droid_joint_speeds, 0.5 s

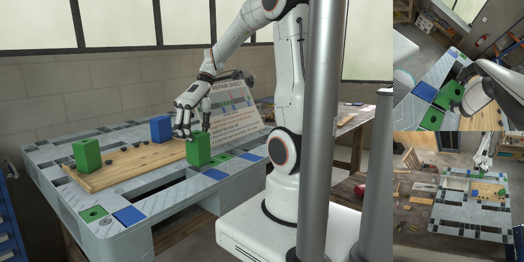R joints 18 2 113 6 97 -149, 456 -5 1116, 0 0 -100, -1 100 0, 54, tips 21 26 177, 34 102 178, 9 102 178, -14 61 79, -31 59 72. Torso joints 573. Base. Camera -249 589 1396, 73 -62 -28, -66 -75 -6

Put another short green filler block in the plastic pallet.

[0.01, 0.07, 0.07, 0.08, -0.14, -0.04, 0.71, 0.000, 0.000, 0.000, 0.000, 0.000, 0.000, 0.000, 0.000, 0.000, 0.000, 0.000, 0.000, 0.000, 0.000, 0.000, 0.000, 0.000, 0.000, 0.000]
